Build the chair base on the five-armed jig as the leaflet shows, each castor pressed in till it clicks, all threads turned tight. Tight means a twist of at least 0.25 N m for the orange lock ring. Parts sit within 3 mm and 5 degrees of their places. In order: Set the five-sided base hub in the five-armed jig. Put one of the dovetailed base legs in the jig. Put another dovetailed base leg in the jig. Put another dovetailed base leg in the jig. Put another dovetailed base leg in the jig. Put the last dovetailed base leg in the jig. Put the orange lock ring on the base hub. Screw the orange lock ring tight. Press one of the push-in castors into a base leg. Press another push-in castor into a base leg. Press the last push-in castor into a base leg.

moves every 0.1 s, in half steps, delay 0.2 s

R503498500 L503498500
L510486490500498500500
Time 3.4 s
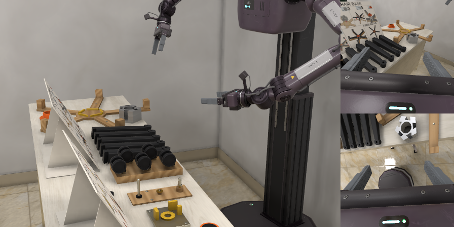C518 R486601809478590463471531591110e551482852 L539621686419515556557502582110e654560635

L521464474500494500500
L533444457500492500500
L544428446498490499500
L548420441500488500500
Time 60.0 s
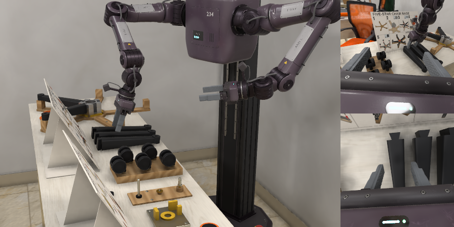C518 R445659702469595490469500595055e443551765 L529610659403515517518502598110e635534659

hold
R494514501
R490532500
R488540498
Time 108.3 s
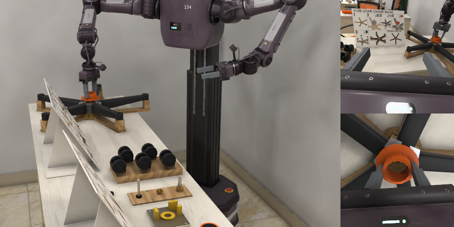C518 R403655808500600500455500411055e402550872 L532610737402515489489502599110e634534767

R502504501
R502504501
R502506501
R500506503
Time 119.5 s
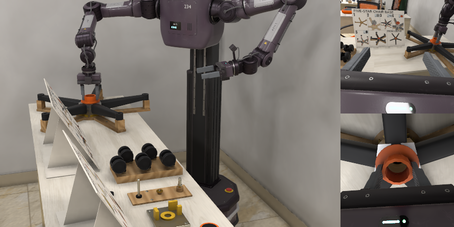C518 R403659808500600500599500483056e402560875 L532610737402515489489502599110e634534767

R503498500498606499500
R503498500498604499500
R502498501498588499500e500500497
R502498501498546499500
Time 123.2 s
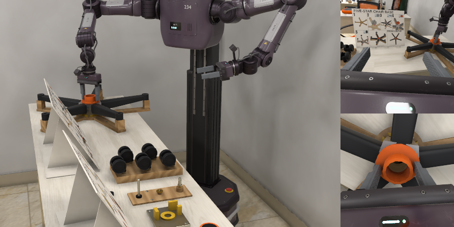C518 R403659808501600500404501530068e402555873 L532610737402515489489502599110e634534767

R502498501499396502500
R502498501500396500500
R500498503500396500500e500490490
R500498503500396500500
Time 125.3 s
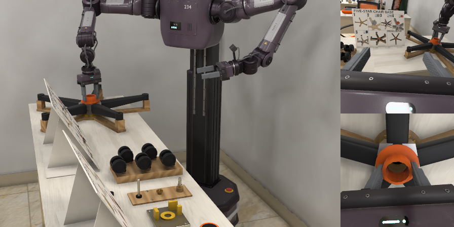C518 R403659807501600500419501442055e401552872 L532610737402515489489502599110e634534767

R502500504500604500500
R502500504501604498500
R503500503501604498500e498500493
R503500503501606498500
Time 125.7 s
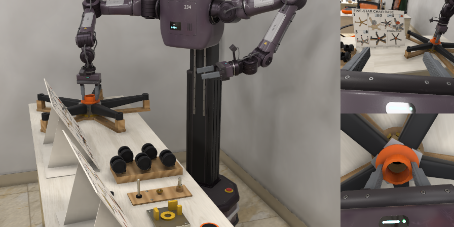C518 R403659807500600499402501518055e402555873 L532610737402515489489502599110e634534767

R505500504501604498500
R505500504501604498500
R505500504501604498500
R506500502501604498500
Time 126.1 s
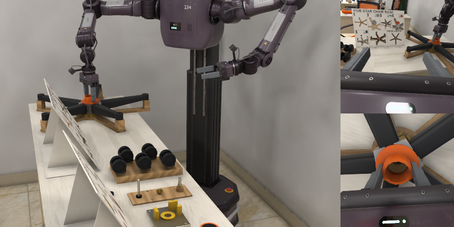C518 R403659808500600499445500584055e402555874 L532610737402515489489502599110e634534768

R506500502501604498500
R504500501500604497500e499502494
R504500501500604497500
R504500501500606497500
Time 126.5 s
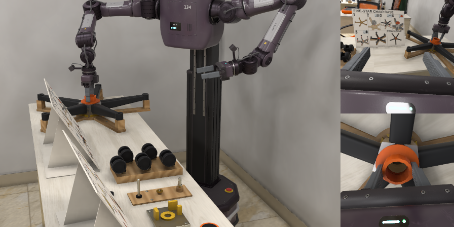C518 R403659808499600500523500597055e402558874 L532610737402515489489502599110e634534768

R504500501500606497500
R504500498500604497500
R504500498500604497500e499502494
R504500498500604497500
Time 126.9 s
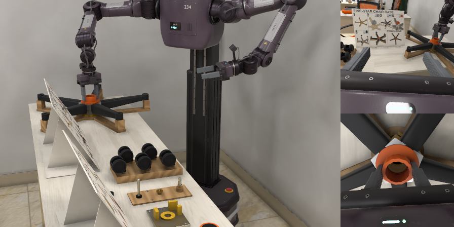C518 R403659808499600500586500551055e402559875 L532610737402515489489502599110e634534767

R503500500500604497500
R503500500498604499500
R501500498498606499500
R501500498498606499500
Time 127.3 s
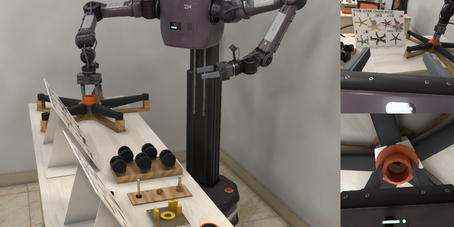C518 R403659808500600500596500473055e402560875 L532610737402515489489502599110e634534767

R501500498498604499500e500502497
R500500500498588499500
R500498500498548499500
hold
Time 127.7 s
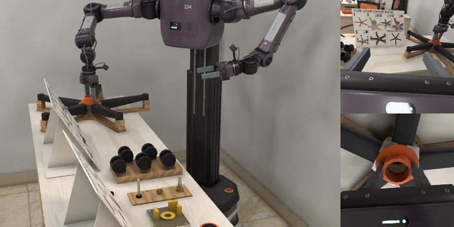C518 R403659808500600501540500408055e402561875 L532610737402515489489502599110e634534767

hold
R500498500498500499513
hold
hold
hold
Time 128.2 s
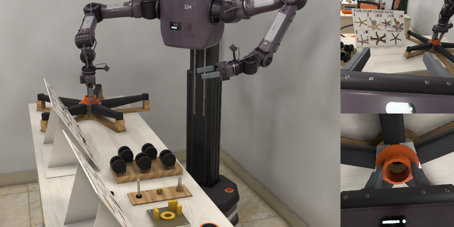C518 R403659808501600500528500404055e402561875 L532610737402515489489502599110e634534767

hold
hold
R502500501500496500500
R502500501500464500500
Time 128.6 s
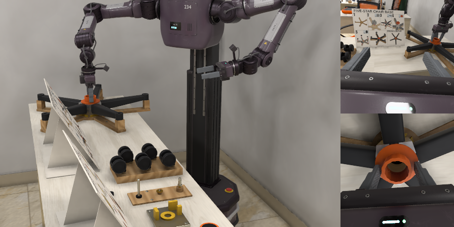C518 R403659808501600500528500404068e402561875 L532610737402515489489502599110e634534767

R500500503499424502500
R500498503499406502500
R502498501500402500500e498492493
R502498501500400500500
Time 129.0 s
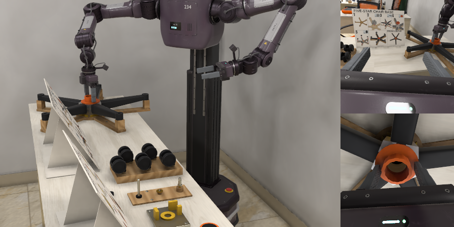C518 R403660808500600500562500421068e402561875 L532610737402515489489502599110e634534767

R502498501500398500500
R500500503500400500500
R500500503500400500500e498490496
R500498503500400500500
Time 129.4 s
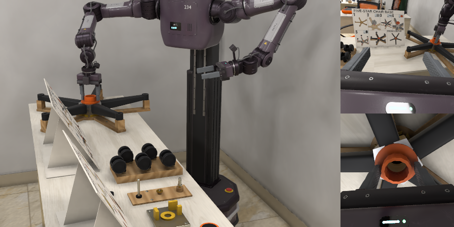C518 R403659808501600500599499487068e402560875 L532610737402515489489502599110e634534767

R502498501497400500500
R502500501500400500500
R500500503500400500500
R502498501499400502500e499494494
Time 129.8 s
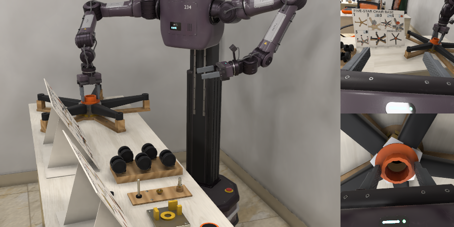C518 R403659808501600500580500560068e402558875 L532610737402515489489502599110e634534767

R502498501499400502500
R500498500500400500500
R500500503500402500500
R502500501498434499500e498490496
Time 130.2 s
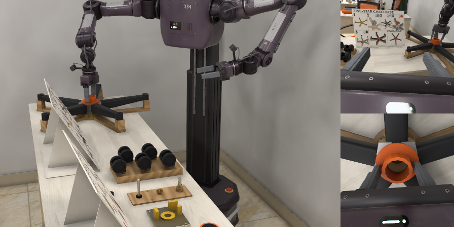C518 R403659808500600500516500599068e402557874 L532610737402515489489502599110e634534767

R502498501498476499500
hold
R500500503500500500480
R500500503
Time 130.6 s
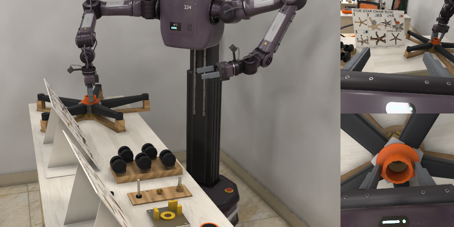C518 R403659808501600500477500597068e402556873 L532610737402515489489502599110e634534767

hold
hold
hold
hold
R502498501500502500500
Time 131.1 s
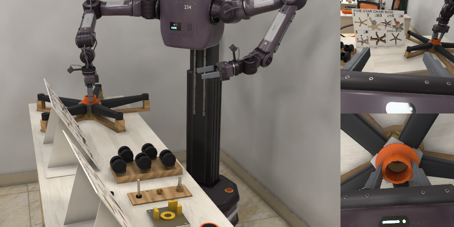C518 R403659808501600500477500597056e402556873 L532610737402515489489502599110e634534767

R502498501500532500500
R502500501500572500500
R502500501502592501500
R502500501502594501500
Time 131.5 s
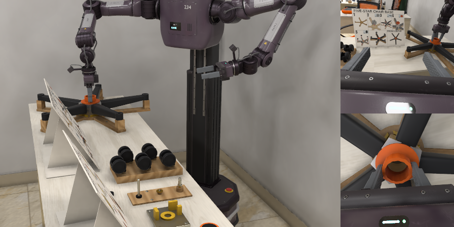C518 R403659808501600500495500600055e402556874 L532610737402515489489502599110e634534767

R502500501500594500500
R502498501500594500500
R502498501501594498500e499502494
R502498501501594498500
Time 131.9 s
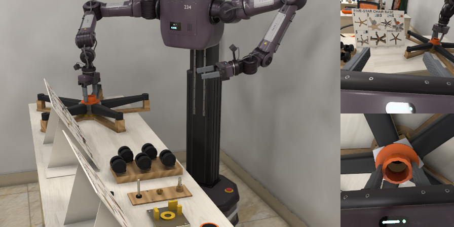C518 R403659808500600500562500578055e402558874 L532610737402515489489502599110e634534767

R502498501501594498500
R503498503501596498500
R503498503501596498500
R503498503501592498500e499502494
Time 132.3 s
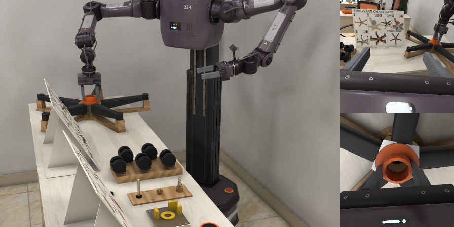C518 R403660808500600500599500517055e402559875 L532610737402515489489502599110e634534767

R503498503501570498500
R503498503501542498500
R503498503498520499500
R503498503498508499500
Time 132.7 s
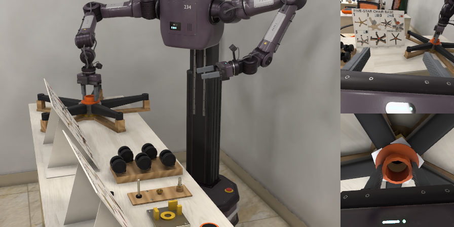C518 R403660808500600500591500459055e402560875 L532610737402515489489502599110e634534767

hold
hold
R503498503501506498500
R503498503501510498500
hold
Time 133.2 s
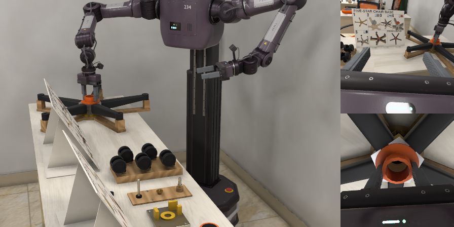C518 R403660808500600500589500454055e402560875 L532610737402515489489502599110e634534767

hold
R503498503498504499517
hold
hold
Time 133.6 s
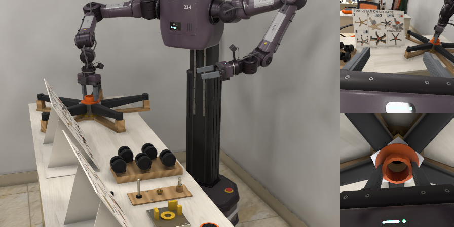C518 R403660808500600500587500451055e402560875 L532610737402515489489502599110e634534767

hold
hold
hold
R500496500
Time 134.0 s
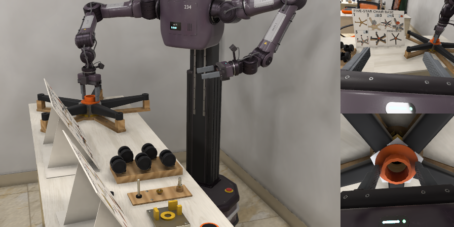C518 R403659808501600500587499450072e402560875 L532610737402515489489502599110e634534767

R500480500
R500462500
R498444496497500503500
R491434485495502506492
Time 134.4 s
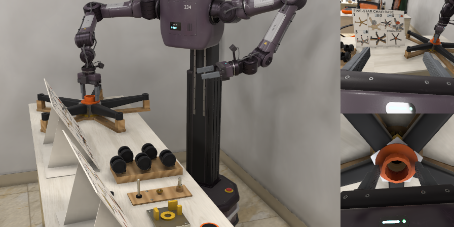C518 R403658808501600500587499450072e402560876 L532610737402515489489502599110e634534767

R474450453487506516500
R459474423478508524500e495490475
R457486416475508524500e497496469
R463488426478508521500
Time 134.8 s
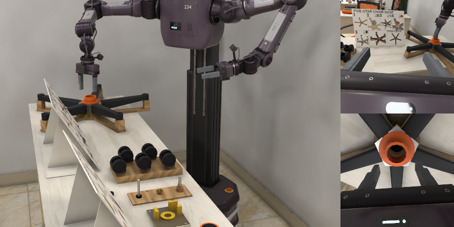C518 R400646802494600494585502448072e402557877 L532610737402515489489502599110e634534767

R472492446483506515500
R481494464490504510500
R490498484493502505500
hold
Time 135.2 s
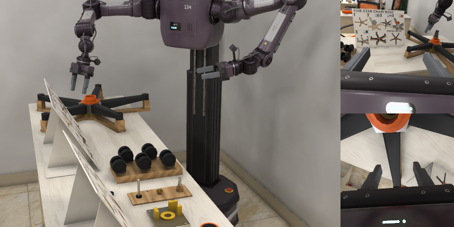C518 R392644786479596480582506443064e402557871 L532610737402515489489502599110e634534767

hold
R502498501
hold
B501502499
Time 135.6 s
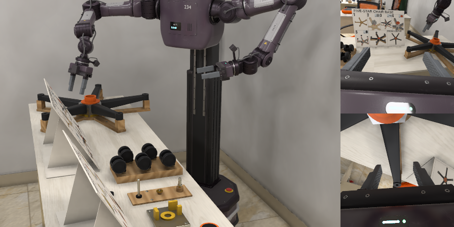C518 R390643784477595478581506442064e401557871 L532610737402515489489502599110e634534767

B502506498
B504511497
B505516495
B507520493
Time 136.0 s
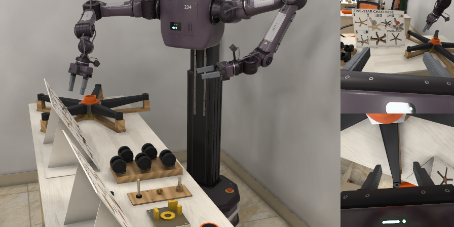C518 R391643783477595478581506441064e402557870 L532610736402515489490502599110e634534766

B509524492
B510528491
B511532489
B513535488
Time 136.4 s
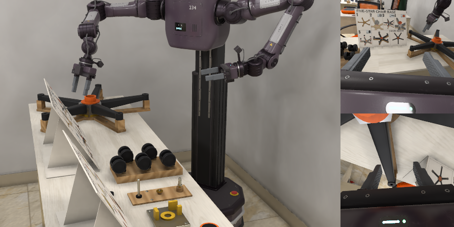C518 R396643778476595478580506440064e408557865 L536610728401515491492502600110e638534757

B514539487
B515543486
B517547485
B518549484
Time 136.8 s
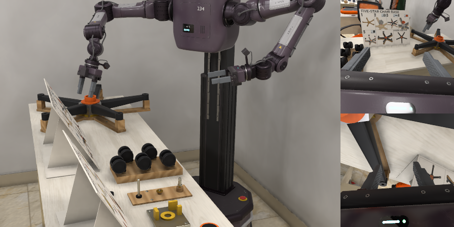C518 R404643770476595479577506437064e419557857 L542610714401515495496502600110e645534740

B519552482
B520555481
B521558481
B522559480
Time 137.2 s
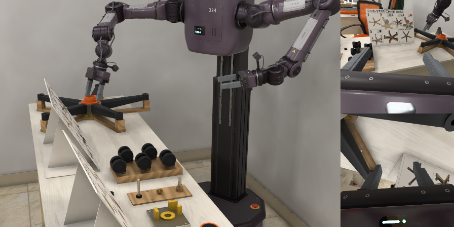C518 R415643758474595480574506433064e434557844 L550610695401515501501502600110e654534717

B523561479
B524563479
B524565479
B524566478
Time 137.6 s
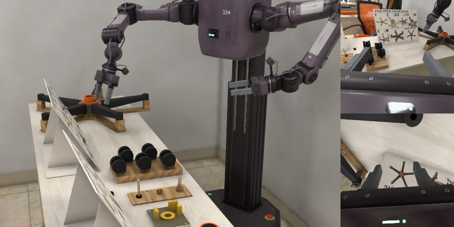C518 R427643743473595482569506428064e451557828 L557610671401515507507502600110e662534687

B524567477
B525568477
B525568478
B525567478
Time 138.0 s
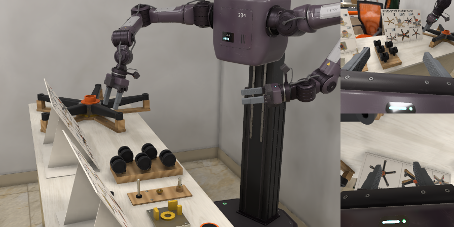C518 R439643725472595484564506424064e469557809 L564610645402515514514502599110e670534653

B525567477
B525567477
B525566478
B524565479
